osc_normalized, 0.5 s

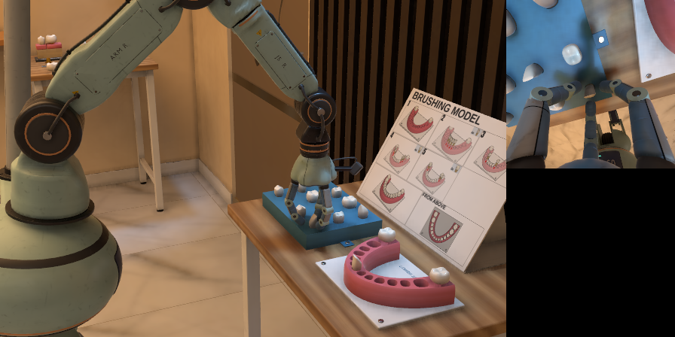R 481 -90 56, 0 0 -100, -78 -63 0, 32, tips 0 -24 147, 21 12 147, -21 12 147. Base. Camera -80 -1207 658, 33 87 -36, 93 -36 -2

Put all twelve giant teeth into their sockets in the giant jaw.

[0.004, -0.001, -0.018, 0.000, 0.000, 0.000, 0.69, 0.000, 0.034, 0.000, -0.035, -0.022, 0.004, 0.027, -0.019, 0.001, 0.000, 0.000, 0.000]
